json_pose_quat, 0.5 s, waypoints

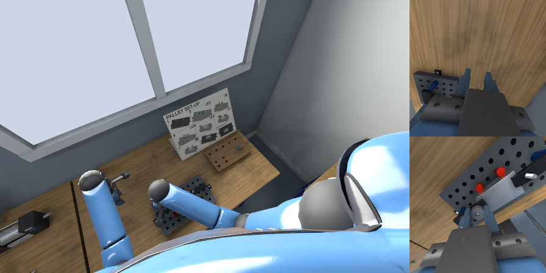R 307 86 105, 0 0 -100, -18 -98 0, 29. L 397 303 120, -1 0 -100, 95 30 -1, 34. Base. Camera 100 -18 901, 55 -16 -82, -27 -96 0
{"right": {"position": [0.307, 0.086, 0.105], "rotation": [0.000, -0.996, 0.088, 0.002], "gripper": 0.029}, "left": {"position": [0.397, 0.303, 0.120], "rotation": [0.003, -0.592, -0.806, 0.003], "gripper": 0.034}, "base": [0.000, 0.000, 0.000]}

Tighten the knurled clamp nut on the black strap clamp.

{"right": {"position": [0.308, 0.084, 0.105], "rotation": [-0.004, -0.886, 0.464, 0.001], "gripper": 0.000}, "left": {"position": [0.397, 0.302, 0.120]}}
